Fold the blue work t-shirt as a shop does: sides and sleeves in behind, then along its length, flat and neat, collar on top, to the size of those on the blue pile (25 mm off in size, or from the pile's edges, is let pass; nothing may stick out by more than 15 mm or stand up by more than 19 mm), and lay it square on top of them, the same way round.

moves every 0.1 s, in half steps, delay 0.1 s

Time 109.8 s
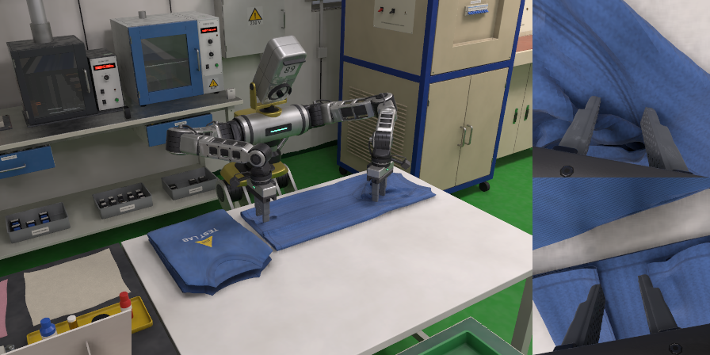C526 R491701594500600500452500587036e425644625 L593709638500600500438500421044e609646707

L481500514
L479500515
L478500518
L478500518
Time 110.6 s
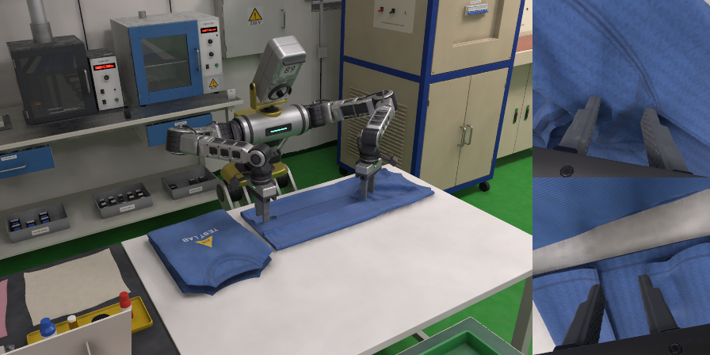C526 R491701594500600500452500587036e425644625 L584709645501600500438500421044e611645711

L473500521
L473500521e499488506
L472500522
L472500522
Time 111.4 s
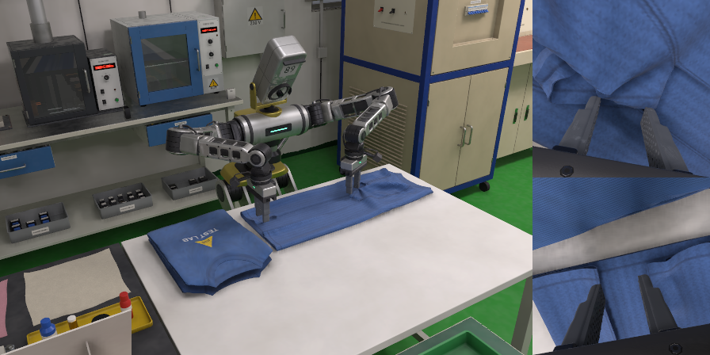C526 R491701594500600500452500587036e425644625 L572709654500600500438500421044e611642713

L485498514
L487494513
L490484511
L492478510
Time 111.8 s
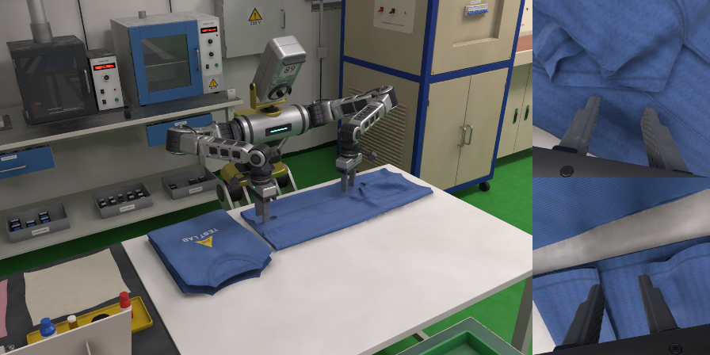C526 R491701594500600500452500587036e425644625 L568708657500600500438500421044e611641714

L494474509
L495472508
L497474507
L496478505
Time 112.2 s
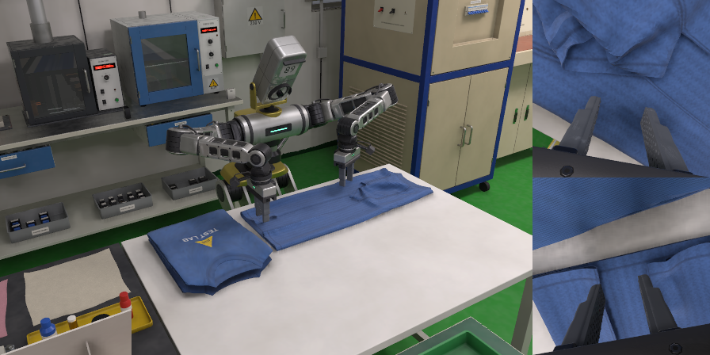C526 R491701594500600500452500587036e425644625 L567703659500600500438500421044e611639715

L497480507
L498482508
L500482507
L501484506
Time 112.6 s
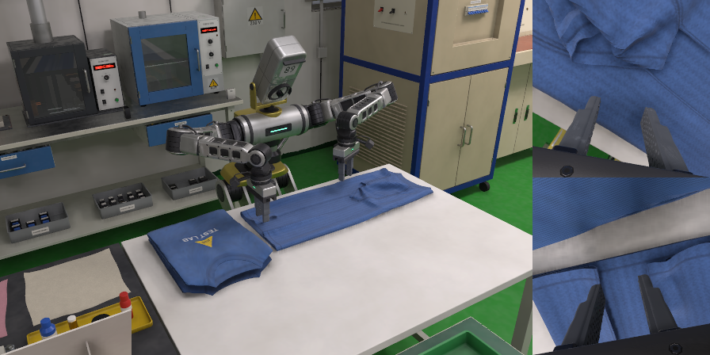C526 R490701594500600500452500587036e425644625 L566699660500600500438500421044e611638716

L501484506e499488510
L503486508
L503486508
L503486505
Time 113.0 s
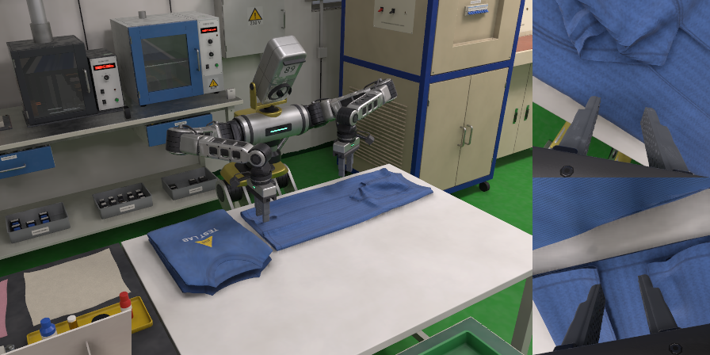C526 R490701594500600500452500587036e425644625 L567695662500600500438500421044e611635719

hold
hold
L500500500
hold
L503500501500502500506
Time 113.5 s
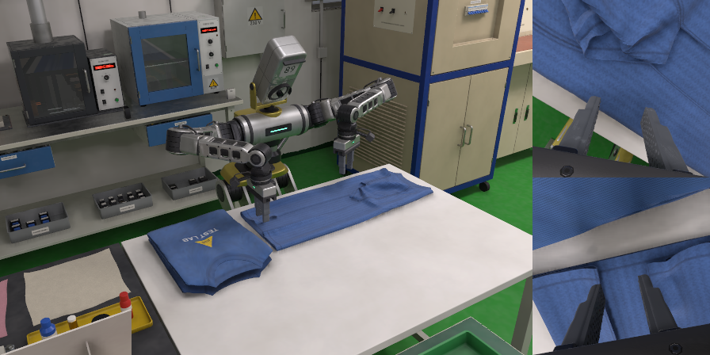C526 R491701594500600500452500587036e425644625 L567693662500600500438500421044e611635719

L515500498500504500500
L531500493500504500500
L539498490500506500500
L540498489500508500500
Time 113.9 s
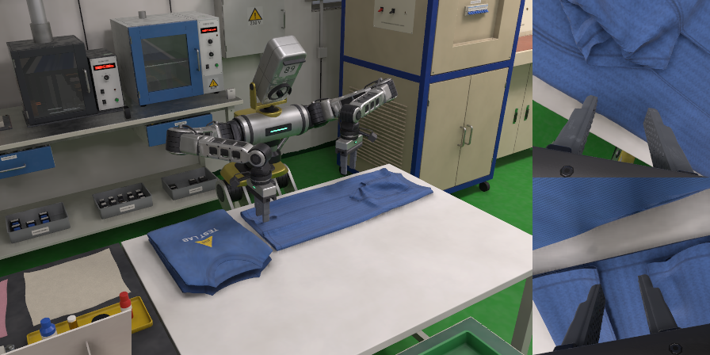C526 R491701594500600500452500587036e425644625 L571693661500600500436500423050e612637721

L544500487500508500500
L548500487500508500500
L552500484500508500500
L556498484500510500500
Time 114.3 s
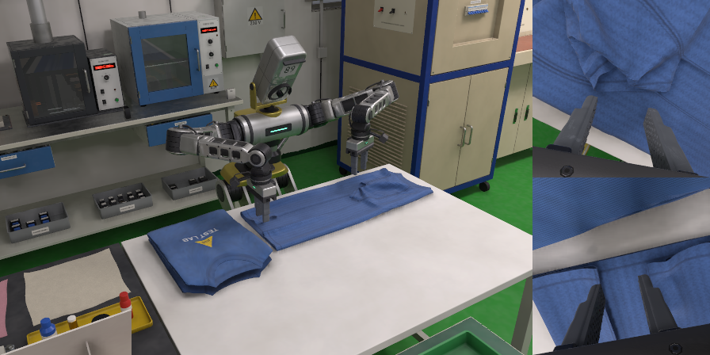C526 R491701594500600500452500587036e425644625 L580693659500600500432500427050e614639723

L560500484500510500500
L562500483499512498500e503504505
L566500480499512498500
L567498479500512500500
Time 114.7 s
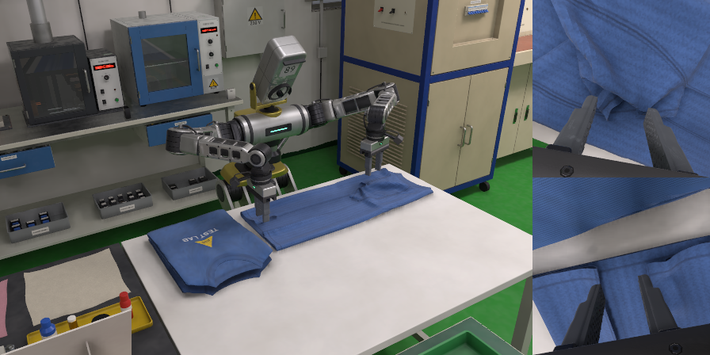C526 R491701594500600500452500587036e425644625 L593693656500600500426500432050e615641724

L569502478500512500500
L569506478499512498500
L572512476499512498500
L572518476500512500500
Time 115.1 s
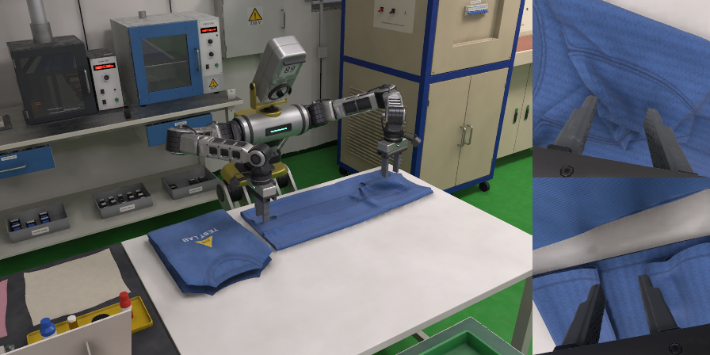C526 R490701594500600500452500587036e425644625 L607693651500600500421500439050e616643723

L565524479500512500500
L552528484499512498500
L536528490499510498500
L522530493499506498500
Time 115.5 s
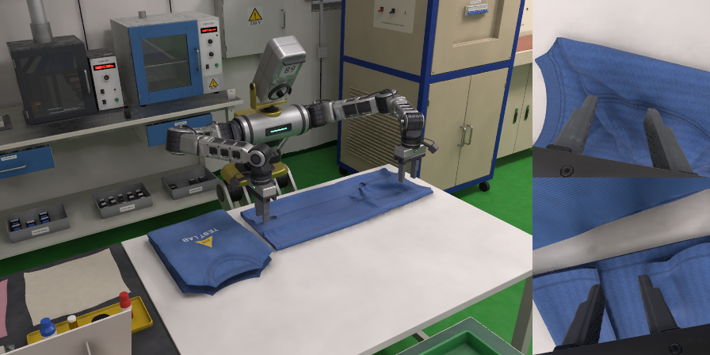C526 R490701594500600500452500587036e425644625 L621698647500600500415500447050e615647719

L510534496
L505536497
L502540499500500500500
L502540499e502508499
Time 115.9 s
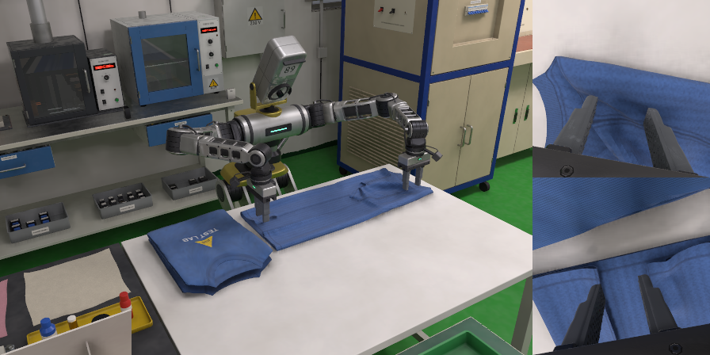C526 R490701594500600500452500587036e425644625 L624705646500600500414500449050e616650718

L500526500
hold
hold
hold
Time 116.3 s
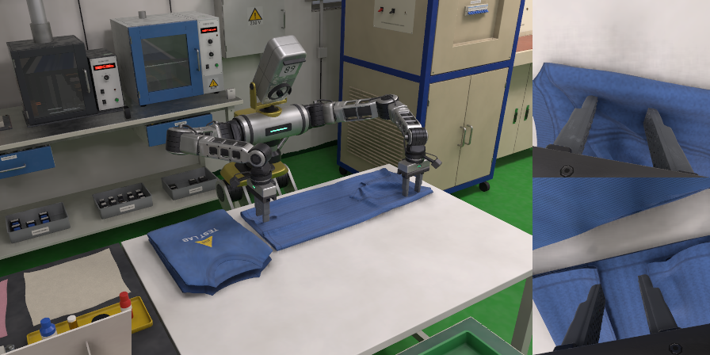C526 R491701594500600500452500587036e425644625 L624711646500600500414500449050e616651718

hold
L503500498
L507502493
L507502489
L507500489
L507500489
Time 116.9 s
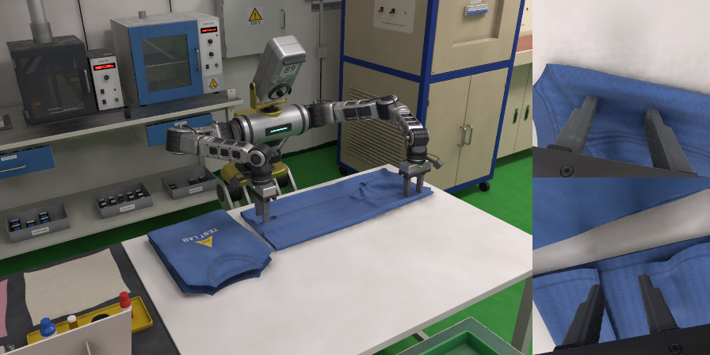C526 R491701594500600500452500587036e425644625 L625711645500600500414500449050e616652717

L508500486
L508500483
L508500483
L509500485
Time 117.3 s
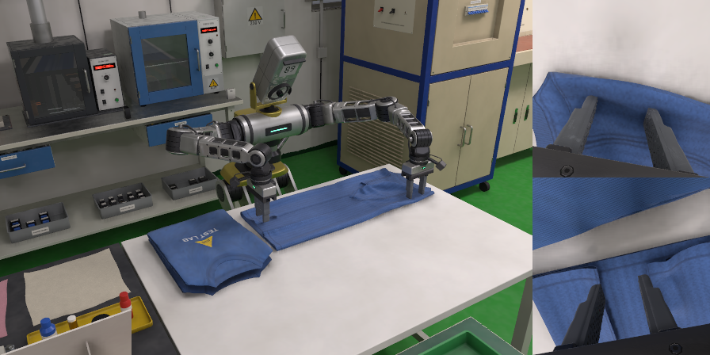C526 R490701594500600500452500587036e425644625 L627711642500600500414500449050e614653712

L508500486
L507500489500500500500
L505498492
L504492495
